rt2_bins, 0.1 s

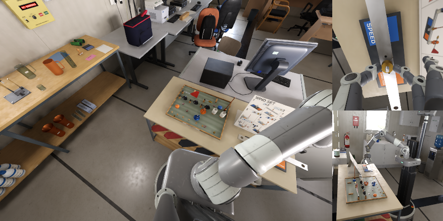R 382 -518 101, 1 0 -100, 88 -47 0, 29, tips 0 -28 176, 30 100 174, 0 24 178, -30 98 175. Base. Camera 6 173 924, 52 14 -85, 25 -97 0

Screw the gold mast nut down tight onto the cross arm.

0 128 128 127 128 128 86 231 128 128 128 128 127 129 128 128 128 128 128 128 128 128 128
